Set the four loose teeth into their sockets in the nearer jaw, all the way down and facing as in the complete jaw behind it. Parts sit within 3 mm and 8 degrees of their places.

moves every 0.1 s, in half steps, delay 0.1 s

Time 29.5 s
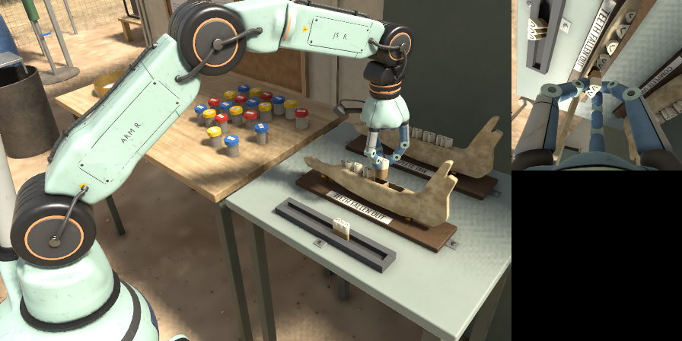C534 R556625438504600496572500569013t500479647i508507647m490506647e476543408

hold
R498500501
R498504501503496497500
R498508499505490496500
R497510497505490496500
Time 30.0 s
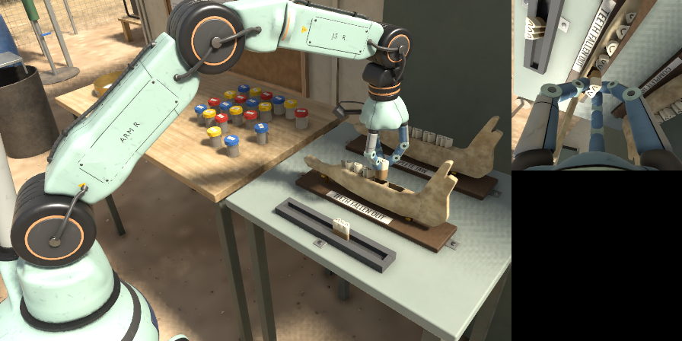C534 R556626439505600498570498571013t500479647i508507647m490506647e476543408

R499512498
R500512500
R498512501
R500510500
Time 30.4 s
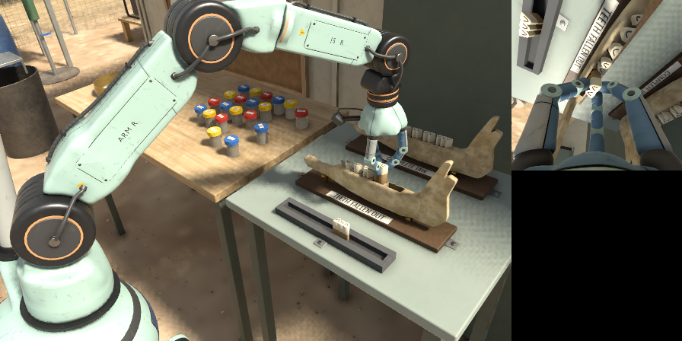C534 R556629438506600500568496573013t500479647i508507647m490506647e475542407

R500510500
R500512500
R500512500
R500512500
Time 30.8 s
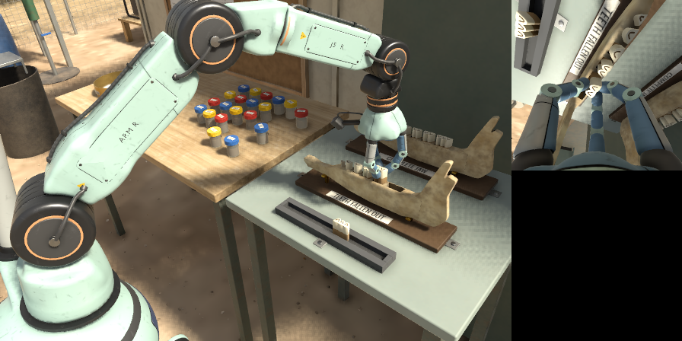C534 R556631438506600500568496573013t500479647i508507647m490506647e475542408

R500512500
R500512500
R500510500
R500506500
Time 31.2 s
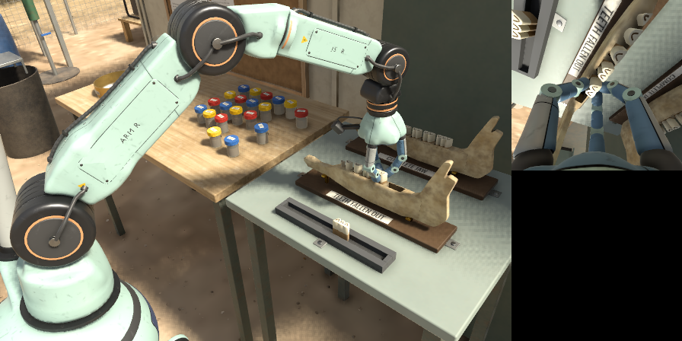C534 R556634438506600500568496573013t500479647i508507647m490506647e476543408

hold
hold
Rt500497499i503501500m497502500
hold
Rt500497499
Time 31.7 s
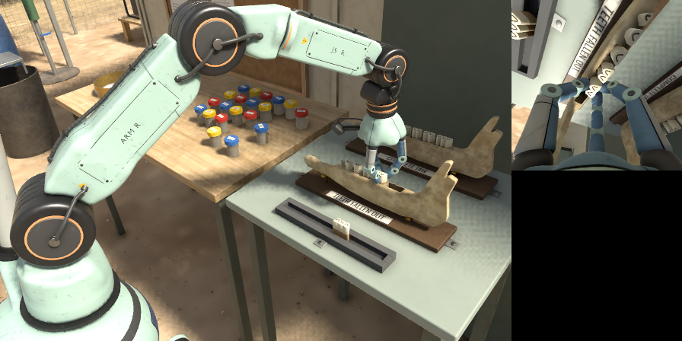C534 R556634438506600500568496573013t500479647i508507647m490506647e476543408

Rt500496499i503501500
Rt500495500i502501500m500499500
Rt500494500i501501500m501499500
Rt500493501
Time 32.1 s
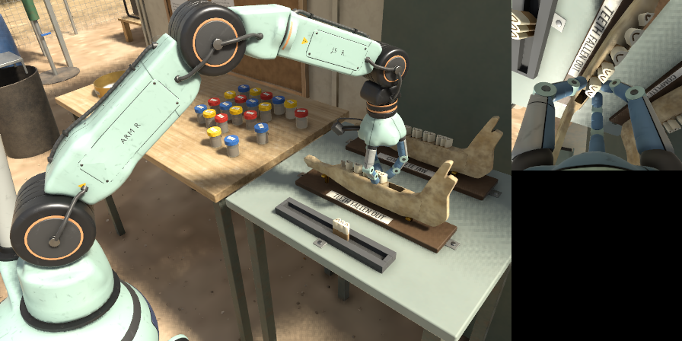C534 R556634438506600500568496573021t500474646i511509647m488508647e476543408

Rt500495501i501499500m500500499
Rm499500500
hold
hold
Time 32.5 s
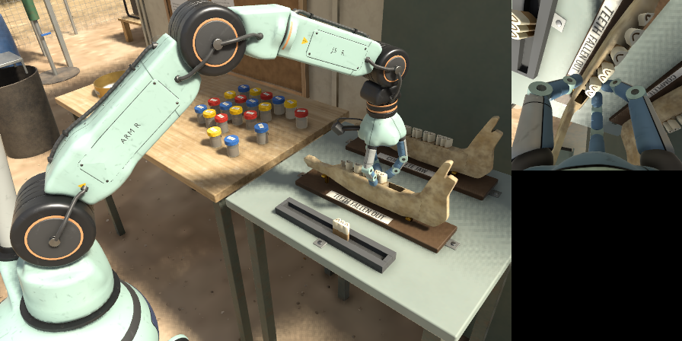C534 R556634438506600500568496573025t500467647i512508647m488507647e476543408

R500484500
R500468500500504500500
R495458495500518500500
R487462489500540500500t500501500
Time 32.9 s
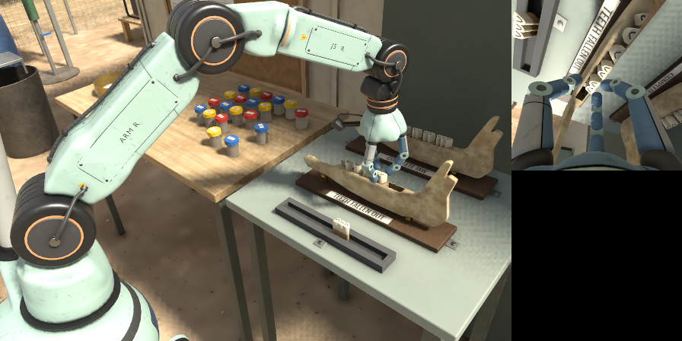C534 R556631438506600500569496572026t500467647i513508647m487507647e475542408

R478474479501568502500
R469490471501590502500
R469500469501598502500
R466502468501600502500i501500500
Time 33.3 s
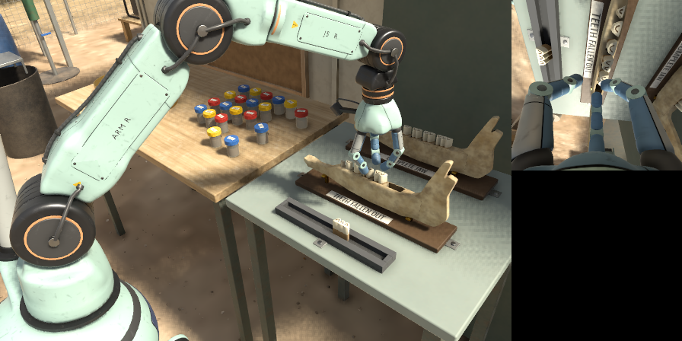C534 R551625433505600497597496524025t500468647i513508647m487507647e470535405

R466504468501602502500
R466506468501604502500
R466508468501602502500
R466508468502602499500
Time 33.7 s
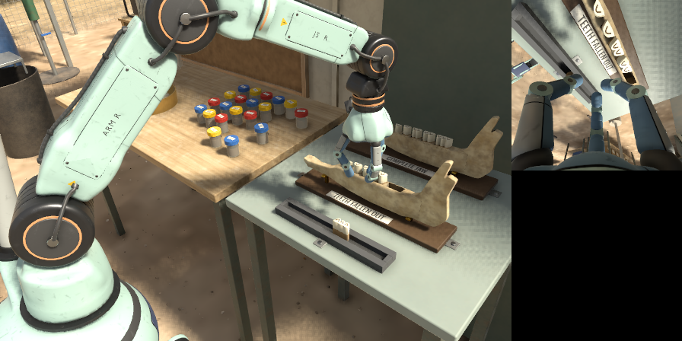C534 R543626426500600496587498451025t500468647i513508647m487507647e467531402

R468508467502600499500
R466508468502602499500
R466510468499604498500
R466514468499604498500
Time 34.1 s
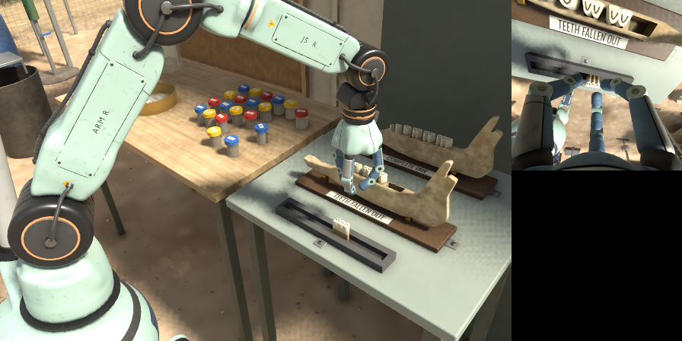C534 R536628419499600498529499404025t500468647i513508647m487507647e462526399

R469518471501602498500
R472526474501600498500
R478536481499596498500
R486544487500584500500
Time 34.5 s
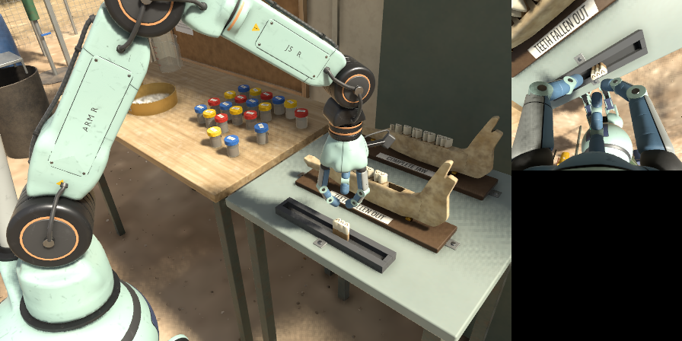C534 R530633413500600500456500410025t500468647i513508647m487507647e459524396

R494540493500554500500
R499528498500522500500
R501514502
hold
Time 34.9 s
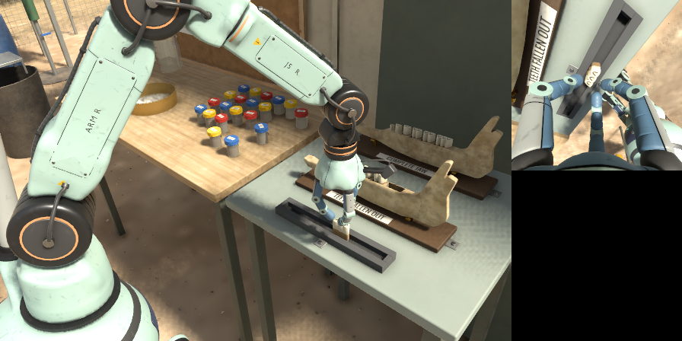C534 R529640412500600500429500430025t500468647i513508647m487507647e461525397

hold
hold
R499510498
R499518498
R502526499
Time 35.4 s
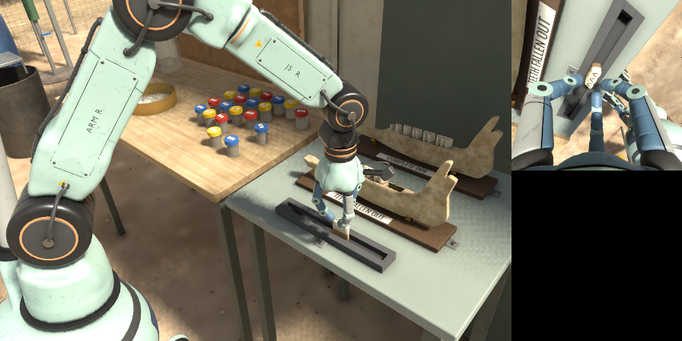C534 R528642412500600500429500430025t500468647i513508647m487507647e463526397

R502528499499502498500
R501522502
R501514502
hold
